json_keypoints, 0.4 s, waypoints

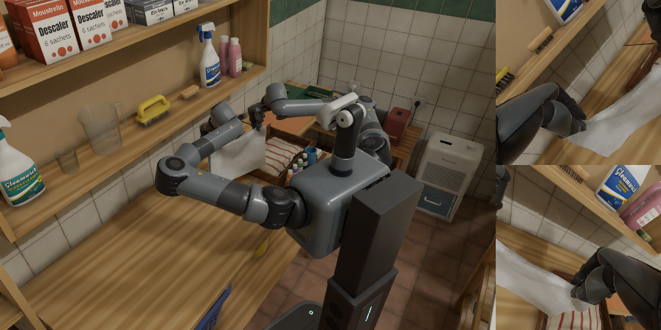R 590 -103 1114, 0 0 -100, 100 -2 0, 0, tips 15 35 124, 24 51 125, 6 52 125, -14 43 56. L 589 107 1112, 0 1 -100, -100 0 0, 0, tips 16 -37 124, 24 -53 126, 6 -53 125, -13 -47 121. Base. Camera -470 704 1969, 63 -46 -62, -59 -81 0
{"right": {"points": [590.1, -102.5, 1233.8, 580.3, -102.4, 1113.8, 600.5, -102.7, 1113.8], "thumb": [14.9, 35.1, 124.4], "index": [23.8, 51.4, 125.2], "middle": [5.6, 52.1, 124.8], "ring": [-13.6, 42.8, 56.2]}, "left": {"points": [589.0, 105.4, 1231.6, 578.6, 106.9, 1111.6, 598.6, 106.9, 1111.5], "thumb": [16.0, -37.4, 124.4], "index": [24.0, -52.8, 125.6], "middle": [5.6, -52.9, 125.0], "ring": [-12.6, -47.1, 120.9]}, "base": [0.0, 0.0, 0.000]}

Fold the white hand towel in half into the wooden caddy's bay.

{"right": {"points": [590.1, -100.8, 1234.6, 580.4, -101.0, 1114.6, 600.4, -101.3, 1114.6], "thumb": [19.2, 60.7, 114.8], "index": [22.9, 38.0, 120.4], "middle": [5.6, 42.6, 119.5], "ring": [-13.4, 42.7, 56.4]}, "left": {"points": [588.8, 106.6, 1231.5, 578.5, 107.9, 1111.6, 598.5, 107.9, 1111.5], "thumb": [19.2, -62.0, 114.8], "index": [23.0, -37.9, 119.6], "middle": [5.6, -46.2, 121.6], "ring": [-12.2, -47.0, 120.8]}, "base": [0.0, 0.0, 0.002]}
